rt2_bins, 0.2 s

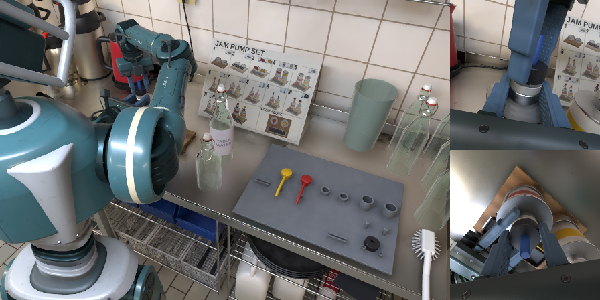R 583 -28 178, -1 0 -100, 51 -86 0, 37. L 582 -27 148, 90 -44 -1, -44 -90 0, 37. Base. Camera -400 -401 819, 73 6 -68, 7 -100 0

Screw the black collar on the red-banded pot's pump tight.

0 127 128 128 128 127 44 255 128 128 128 128 128 128 254 128 128 128
